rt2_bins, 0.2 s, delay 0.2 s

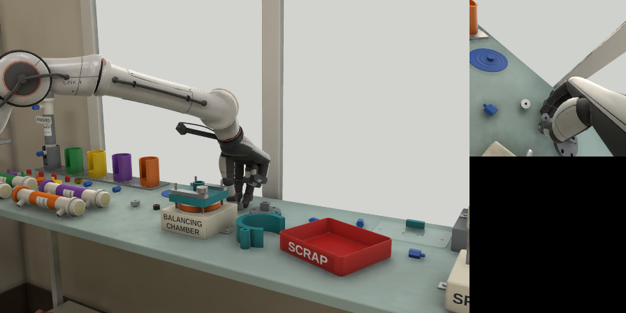R 702 -383 22, 0 0 -100, 100 -4 0, 16, tips 21 45 177, 34 82 178, 9 84 178, -14 60 80, -31 59 72. Camera -392 -882 375, 89 41 -19, 42 -91 -1

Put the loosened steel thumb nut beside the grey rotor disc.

0 128 128 128 128 128 128 218 128 126 128 128 129 128 128 130 128 128 128 128 128 128 128
